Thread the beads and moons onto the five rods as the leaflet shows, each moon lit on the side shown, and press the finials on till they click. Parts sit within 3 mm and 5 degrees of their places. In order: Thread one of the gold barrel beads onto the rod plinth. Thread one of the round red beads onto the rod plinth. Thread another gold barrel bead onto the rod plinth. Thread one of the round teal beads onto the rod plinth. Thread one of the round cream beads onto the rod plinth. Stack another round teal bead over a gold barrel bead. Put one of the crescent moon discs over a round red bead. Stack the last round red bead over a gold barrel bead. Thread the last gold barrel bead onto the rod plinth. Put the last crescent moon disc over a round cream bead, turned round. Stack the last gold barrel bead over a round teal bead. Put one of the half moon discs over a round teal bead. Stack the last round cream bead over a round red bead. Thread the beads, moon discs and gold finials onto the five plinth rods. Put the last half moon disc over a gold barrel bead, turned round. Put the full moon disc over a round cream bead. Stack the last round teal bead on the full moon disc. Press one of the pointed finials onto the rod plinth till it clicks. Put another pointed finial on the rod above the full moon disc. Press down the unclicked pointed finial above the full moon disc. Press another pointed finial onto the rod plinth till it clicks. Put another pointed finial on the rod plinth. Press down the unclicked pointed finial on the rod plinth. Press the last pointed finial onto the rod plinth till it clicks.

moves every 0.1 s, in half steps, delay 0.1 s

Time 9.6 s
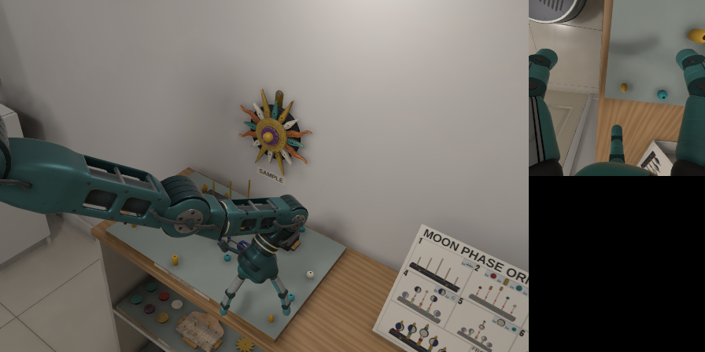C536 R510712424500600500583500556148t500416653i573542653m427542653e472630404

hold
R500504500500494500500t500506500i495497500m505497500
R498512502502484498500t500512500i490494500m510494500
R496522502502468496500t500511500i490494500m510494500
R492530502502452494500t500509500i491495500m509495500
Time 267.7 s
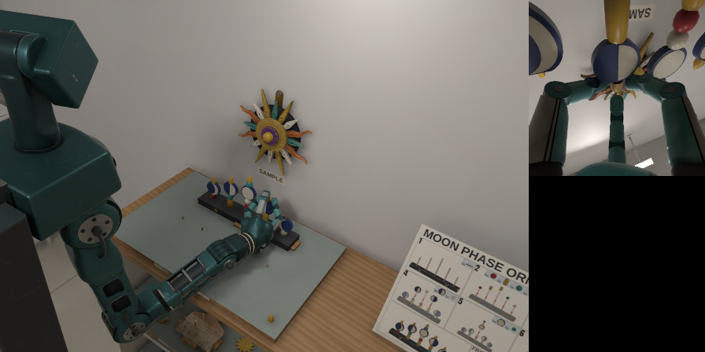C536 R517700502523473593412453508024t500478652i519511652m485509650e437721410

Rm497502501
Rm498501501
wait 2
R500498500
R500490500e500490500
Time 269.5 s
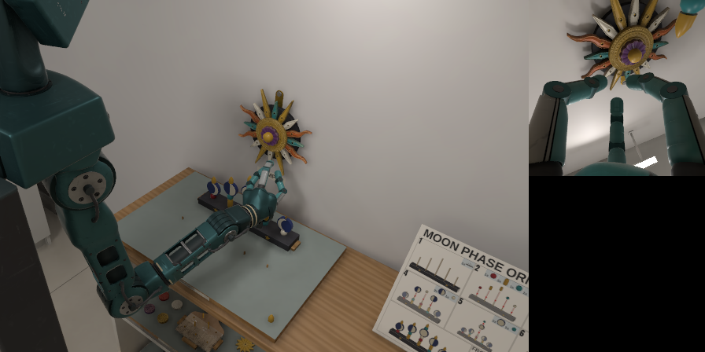C536 R516673502523473593412453508028t500477652i519511652m481511652e437696410

hold
hold
hold
hold
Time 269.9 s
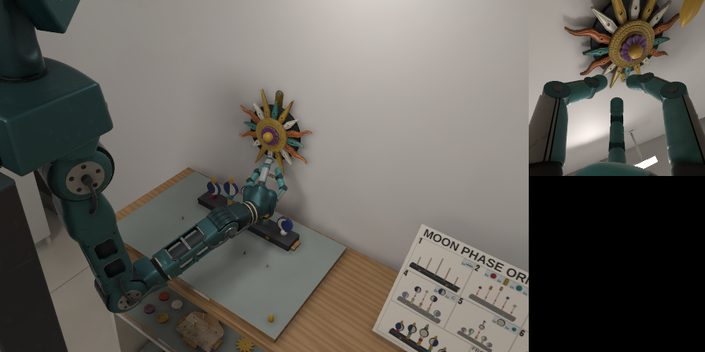C536 R517672502523473593412453508028t500477652i519511652m481511652e437693410

hold
R498500500492504500500i499499500m501499500
R498502502480508499500t500504499i495497498m506497498
R498506502464512500500t500501500i499500500m501500500
R500508502452516501500t500503499i497498498m503498498
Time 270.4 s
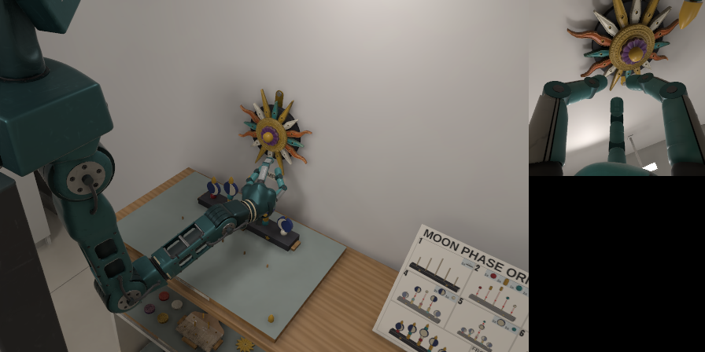C536 R516673502527482595412454516023t500479652i517510652m483510652e437693410

R500510504442516501500t500499501i502501501m498501501
R502512504438512501500
R502512504436506501500
R502512504434502501500
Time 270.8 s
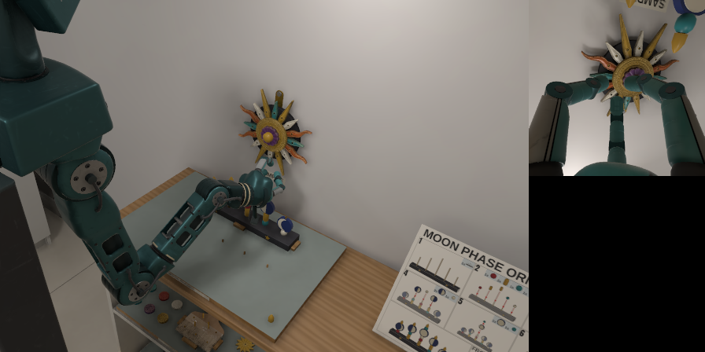C536 R517677503536522590415467542025t500479653i518510652m482510652e443691419

R502512506432496500500
R500514506434492503500
R502514506436488505500
R502512508436484507500
